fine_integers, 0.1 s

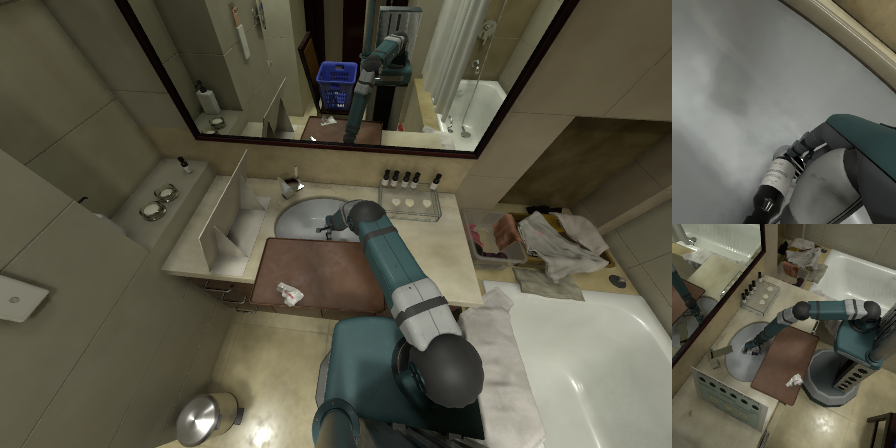R 634 311 656, -11 11 -99, 96 26 -8, 71, tips 15 -12 123, 15 105 124, 6 44 75. Base. Head 8 55. Camera 12 183 1629, 57 8 -82, 14 -99 0
63370,31075,65621,-18210,-23658,-246,7080,1493,-1156,12319,1492,10456,12406,585,4391,7467,0,0,0,1403,9587

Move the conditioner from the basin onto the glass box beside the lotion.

63386,30991,65005,-18183,-23657,-265,7073,1494,-1184,12372,1497,10456,12426,583,4382,7468,-5,0,1,1400,9570
